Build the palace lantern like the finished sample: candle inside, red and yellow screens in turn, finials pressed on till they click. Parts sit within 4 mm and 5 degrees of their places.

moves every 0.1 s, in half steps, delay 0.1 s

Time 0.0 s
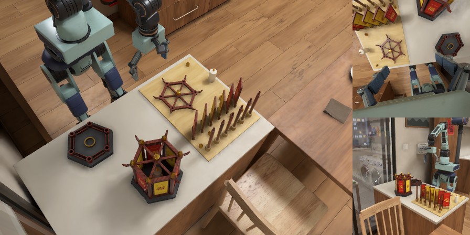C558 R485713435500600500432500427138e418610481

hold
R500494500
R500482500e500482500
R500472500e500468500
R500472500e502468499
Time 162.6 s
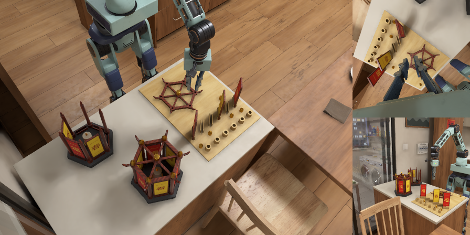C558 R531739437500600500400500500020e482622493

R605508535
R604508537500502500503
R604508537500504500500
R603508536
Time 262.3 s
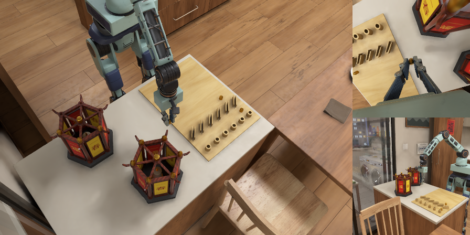C558 R503761408505600494419500442016e466635471

R402458493500508500500
R400458494500506500500
R400456494501506502500
R400456494501508502500
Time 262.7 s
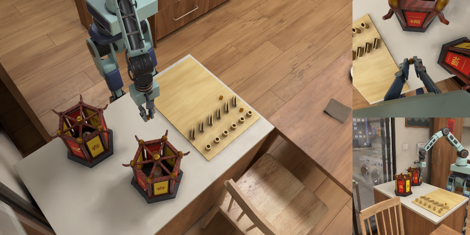C558 R481751406505600494416501446016e453627475

R400458494500508500500
R400458494500506500500
R400458494501506502500
R400456494501506502500
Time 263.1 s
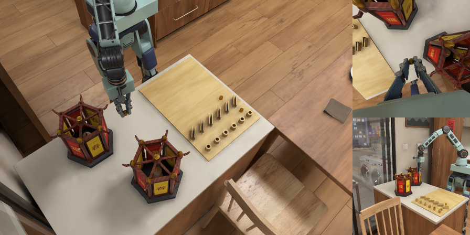C558 R459742405504600493413501451016e443622480

R400458494500506500500
R398464495500508500500
R397470493500508500500
R395480494501506502500
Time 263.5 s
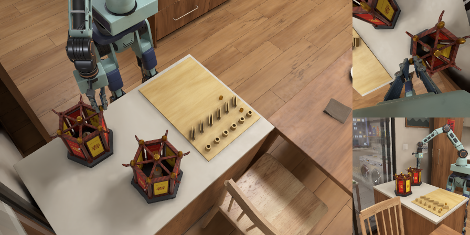C558 R437733404504600493411500455016e434619484

R391486494501506502500
R393494493500508500500
R400500494498506501500
R419510496498504501500
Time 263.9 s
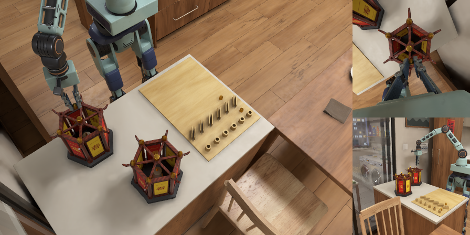C558 R414729402503600493408501460016e426621484

R441520497501504502500
R468526497
R487526500
R498518501498500501500
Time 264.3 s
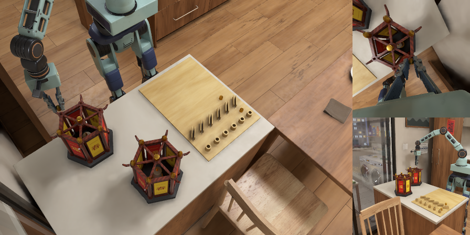C558 R401733401503600494407500462016e420625482

hold
hold
R500500500
hold
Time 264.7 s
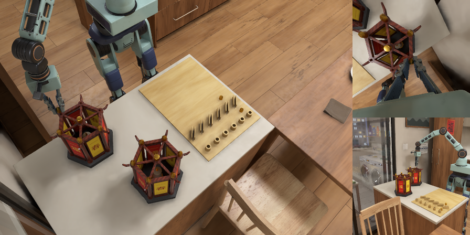C558 R400735401503600493407500462016e420626481

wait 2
R502508499
R503516501
R503518501
R500516500
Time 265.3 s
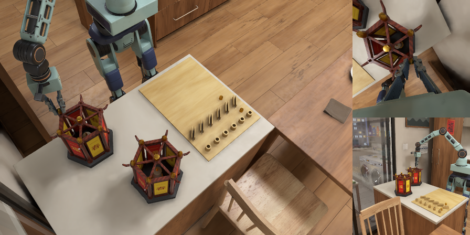C558 R401738401503600493407500462016e420626481

R500518500
R500518500
R500510500
hold
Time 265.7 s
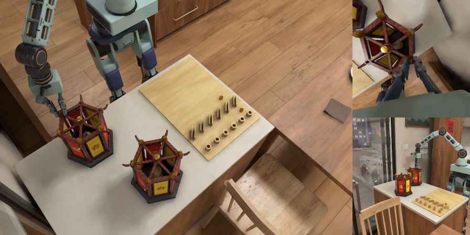C558 R401741401503600493407500462016e419628479

hold
R501514502
R501522502
R502530504
R500536504
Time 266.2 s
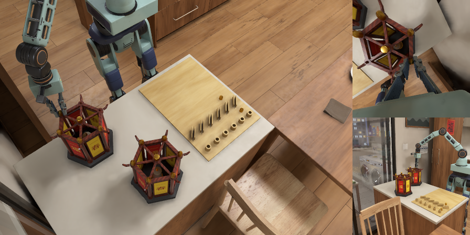C558 R401741401502600492407499462016e419628479

hold
R500528504
R501518502
R501508502
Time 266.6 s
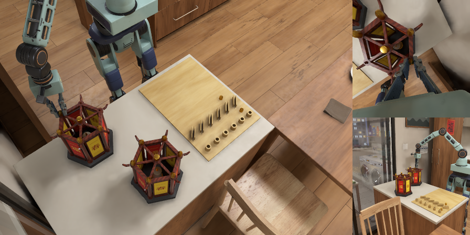C558 R401742401503600492407499462016e419628479

R501498502
R500490500
R500486500
hold
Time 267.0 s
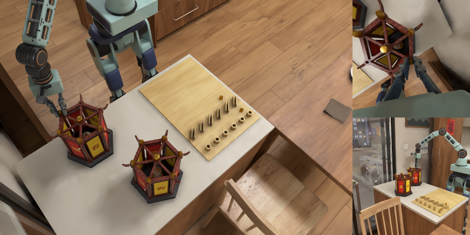C558 R401740401503600493407500462016e419628480

R500496500
hold
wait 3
R500504500
R500510500500500500511
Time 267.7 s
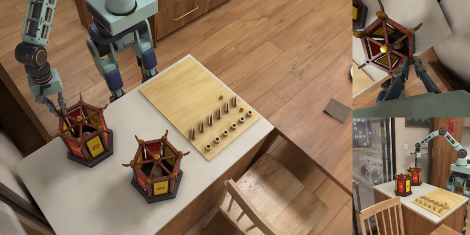C558 R401740401503600493407500462016e419627480

R500510500
hold
hold
hold
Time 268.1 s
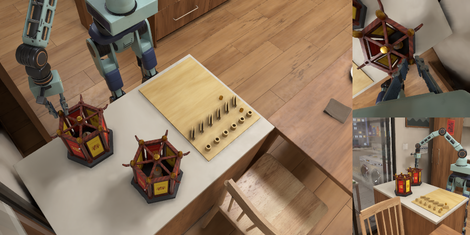C558 R401741401503600493407500462027e419628479

hold
R500484500
R502468499
R507456501
R520456504
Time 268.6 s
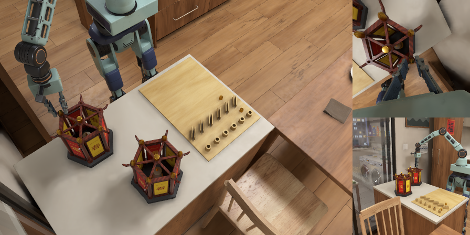C558 R401738401503600493407500462028e420627480

R547468511500498500500
R577488517e527474520
R598498520500496500500
R605500521499496498500
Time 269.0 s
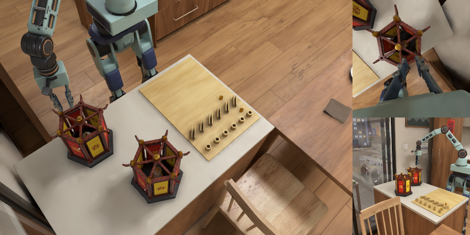C558 R411731403503600492408499461028e424621485

R612500522499496498500
R610500523500496500500
R610500523500496500500
R610502523499496498500
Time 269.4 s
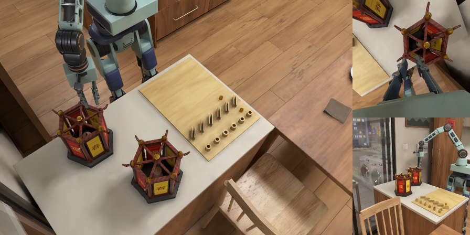C558 R434732408503600492409499459028e434616489

R609506524499496498500
R609512524501494497503
R608518522
R608522522499496498500
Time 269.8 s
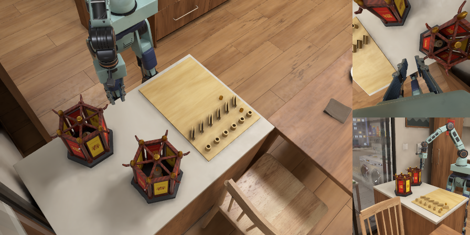C558 R458733414504600491410500456028e443614491

R606528523499496498500
R606530523499496498500
R605532521499496498500
R603534522500496500500
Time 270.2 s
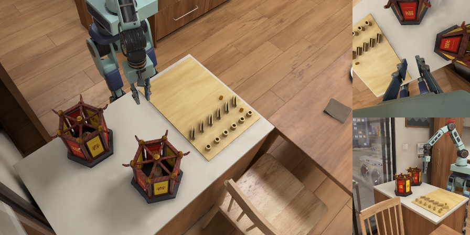C558 R481739419505599491412500453031e452615489

R603534522497496499500
R606534523497494499500
R606532523e550526483
R605532521499496498500e550530485
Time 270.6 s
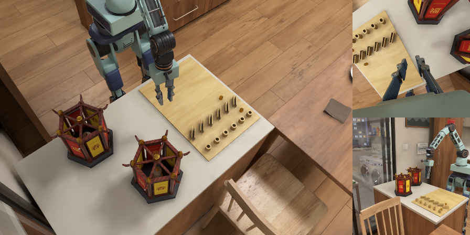C558 R504746424505599490413500450031e464619486

R603532522499496498500
R604534524499496498500
R604532524499494498500
R605532521
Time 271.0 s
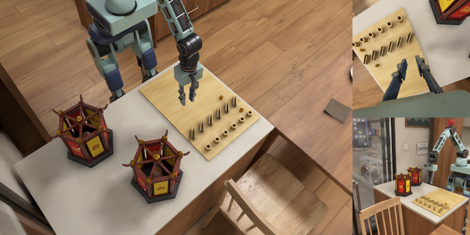C558 R526753429506599490415500448031e477626484

R605532521497496499500
R603534522497496499503
R604534524498496496500
R603534522498494496500
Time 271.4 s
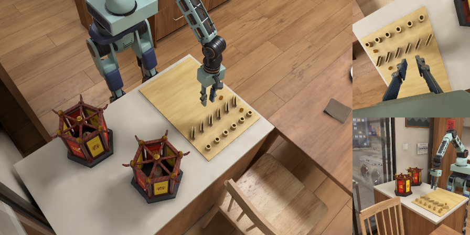C558 R549760434506599490416500445033e491636484

R606532523
R606532523497496499500
R606534523497496499500
R601534521499496498500
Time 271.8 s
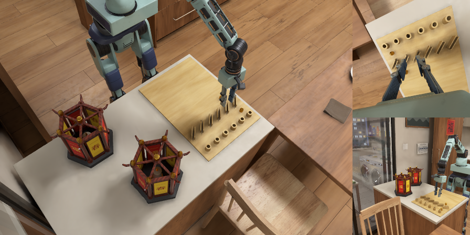C558 R572767439507599490418500442034e505649485

R584536518498496496500
R561540513
R534536506499498498500
R512530501
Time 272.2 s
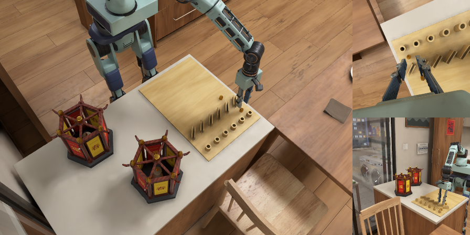C558 R590775444508599489420500441034e516666488

R502518499
R500508500
hold
hold
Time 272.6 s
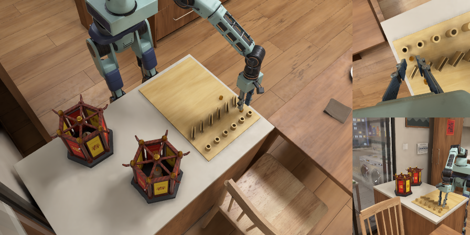C558 R592780444508599489420500440033e517670488

hold
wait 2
R500512500
R500524500
R500536500
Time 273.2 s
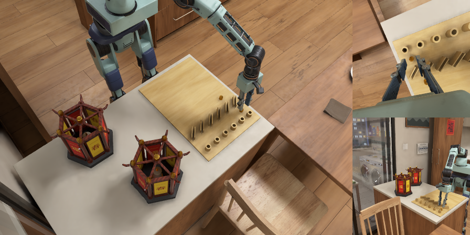C558 R592780444509599489420500440034e517671488

R502538499
R500534500
R500524500
hold
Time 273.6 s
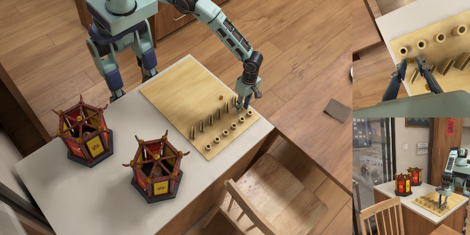C558 R592788444508599489420500440034e518676488

R500502500
R500500500500500500476
hold
hold
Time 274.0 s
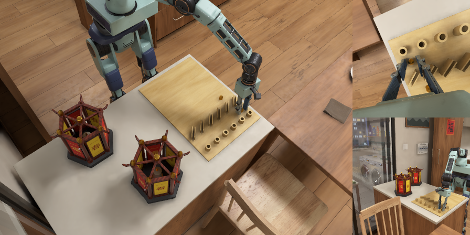C558 R592789444508599489420500440033e519677488

hold
hold
hold
hold
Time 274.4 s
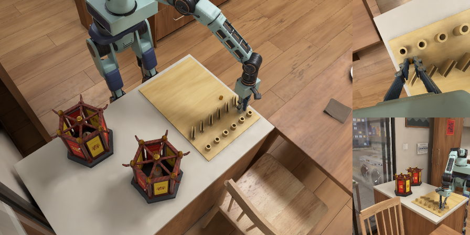C558 R592790444508599489420500440017e519678488

hold
R500484500
R497468499
R487456495500502500500
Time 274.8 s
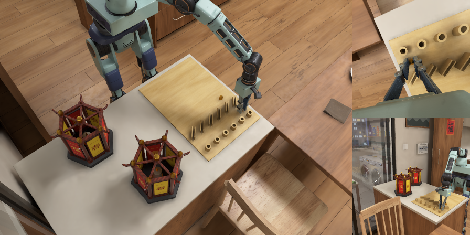C558 R592787444509599489420500440017e518677488

R468456493500504500500
R440460486500508500500
R414464481500512500500
R400466476500514500500e446420479
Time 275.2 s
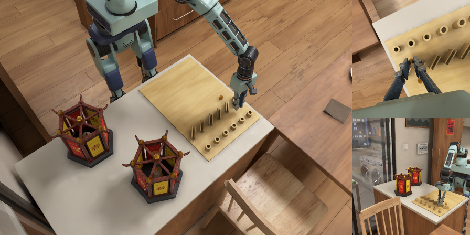C558 R582779442509599488417500444017e514664487

R396464476501514502500e442426481
R396464476503512501500e446434488
R396464476501512502500e444438493
R396466476501514502500e444444493
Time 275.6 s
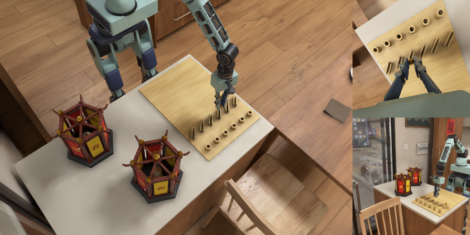C558 R560771436508599488412501452017e502647484

R396466476501514502500
R398466475501514502500
R396464476501514502500
R396464476501514502500
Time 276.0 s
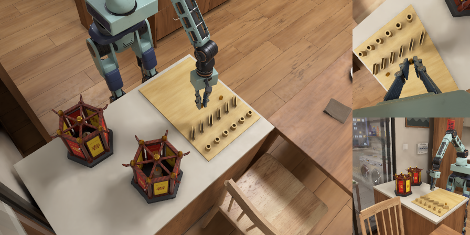C558 R537763431506599487408501461017e489635483

R396464476501512502500
R396466476501514502500
R398466475502514499500
R396464476500514500500
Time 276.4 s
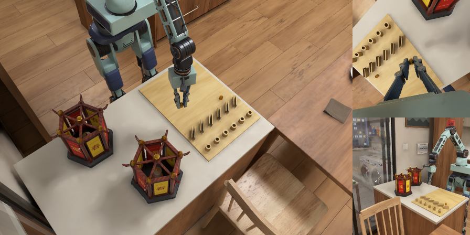C558 R515756426505599486404500471017e476625484

R396464476501514502500
R399466477501512502500
R398466475501512502500
R398466475500514500500
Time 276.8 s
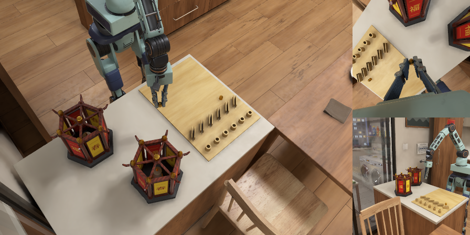C558 R492748420503599486402501480017e464619486

R397464478500514500500
R397466478500514500500
R396466476501514502500
R398466475501514502500
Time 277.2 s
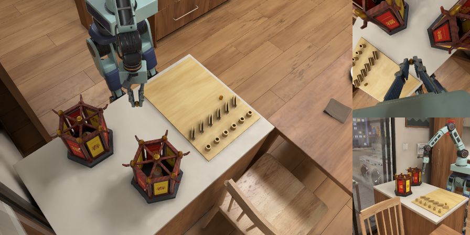C558 R470741415502599486400501490017e453615489

R398466475500512500500
R399466477500512500500
R404468479500512500500
R423482481499510503500
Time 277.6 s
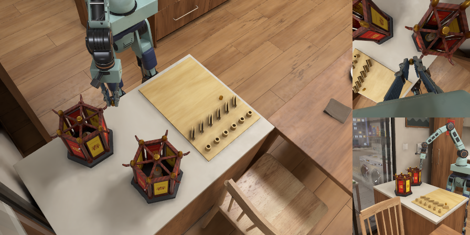C558 R448733410501599486400501500017e445614491

R443498487499508503500
R470516492e484510490
R487522495500502500500
R497518499
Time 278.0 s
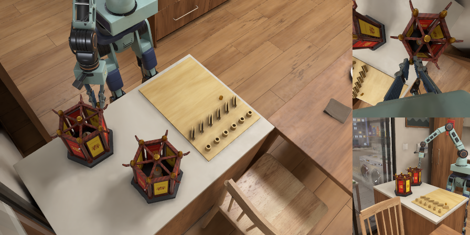C558 R437734407500599486400500505017e440615490

R500508500
hold
hold
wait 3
R500508500
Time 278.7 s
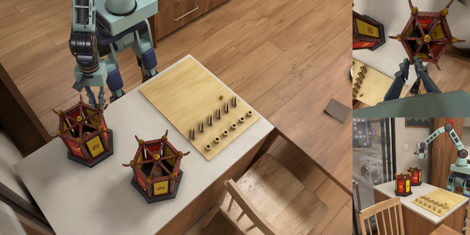C558 R437735407500599486400500505017e440616488

R498514501
R499518503
R499516503
R500518500
